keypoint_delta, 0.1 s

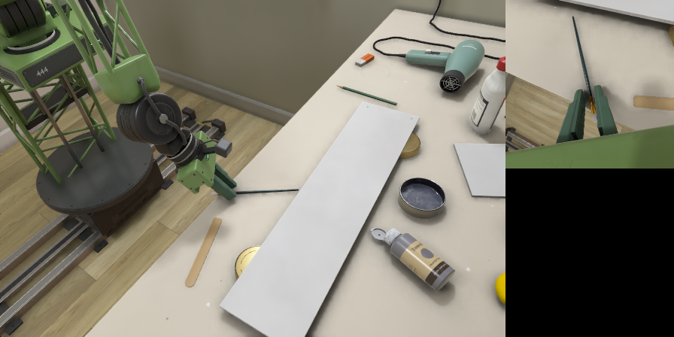R -97 599 511, 50 87 -1, -1 0 -100, 17. Camera 603, -7 72 69, 100 9 0

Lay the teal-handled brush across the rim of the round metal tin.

R523498500501499500501499500
